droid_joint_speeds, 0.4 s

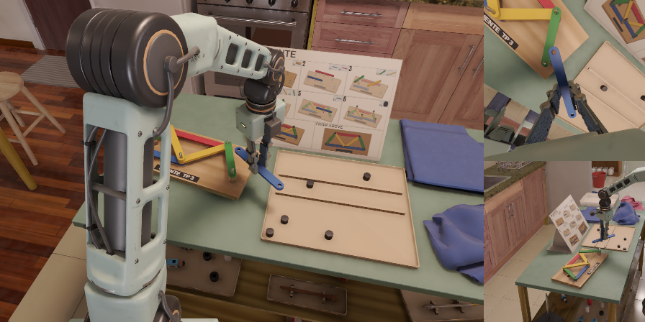R joints 9 22 -18 103 8 55 -70, 467 -190 120, 2 -1 -100, 63 -77 2, 20. Torso joints 270. Base. Camera -128 -148 748, 69 0 -72, 0 -100 0

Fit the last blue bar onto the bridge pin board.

[-0.29, 0.04, 0.13, -0.06, -0.06, 0.04, -0.27, 1.00, 0.002, 0.000, 0.000, 0.000]
